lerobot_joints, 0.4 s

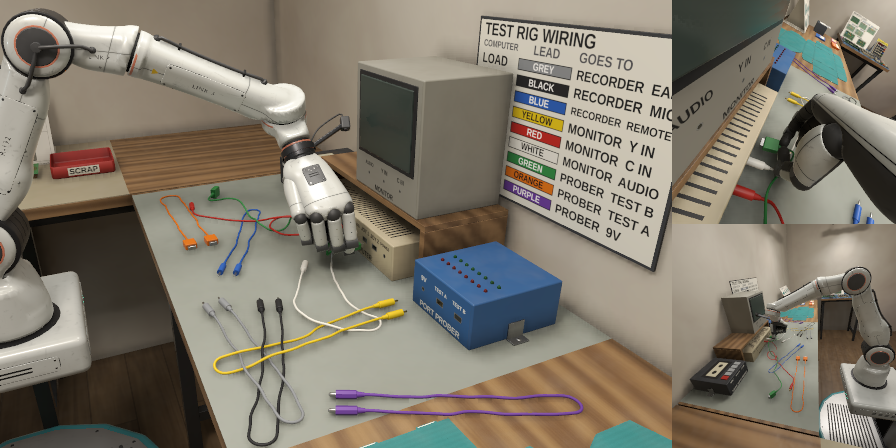R joints 8 18 96 -61 70 91, 652 -207 28, 19 1 -98, -8 -100 -3, 0, tips 23 52 155, 27 72 157, 9 62 96, -14 59 85, -31 57 77. Torso joints 355. Base. Camera 223 -1093 519, 39 83 -40, 90 -43 0
{"j1.pos": 8.1, "j2.pos": 18.3, "j3.pos": 96.3, "j4.pos": -60.7, "j5.pos": 70.5, "j6.pos": 90.6, "grip.pos": 0, "thumb_x.pos": 23.0, "thumb_y.pos": 52.2, "thumb_z.pos": 154.8, "index_x.pos": 27.5, "index_y.pos": 72.2, "index_z.pos": 156.6, "middle_x.pos": 8.8, "middle_y.pos": 62.3, "middle_z.pos": 95.9, "ring_x.pos": -13.8, "ring_y.pos": 58.5, "ring_z.pos": 85.4, "little_x.pos": -30.7, "little_y.pos": 56.9, "little_z.pos": 77.1, "t1.pos": 355.0, "forward.pos": 0.0, "left.pos": 0.0, "turn_left.pos": 0.0}

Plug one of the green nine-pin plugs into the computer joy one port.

{"j1.pos": 8.1, "j2.pos": 18.5, "j3.pos": 96.2, "j4.pos": -60.3, "j5.pos": 70.1, "j6.pos": 90.7, "grip.pos": 0, "thumb_x.pos": 24.7, "thumb_y.pos": 57.2, "thumb_z.pos": 152.7, "index_x.pos": 28.0, "index_y.pos": 67.8, "index_z.pos": 154.3, "middle_x.pos": 8.8, "middle_y.pos": 63.4, "middle_z.pos": 92.4, "ring_x.pos": -14.4, "ring_y.pos": 60.3, "ring_z.pos": 82.1, "little_x.pos": -29.7, "little_y.pos": 57.9, "little_z.pos": 75.1, "t1.pos": 355.0, "forward.pos": 0.1, "left.pos": -0.1, "turn_left.pos": 0.0}
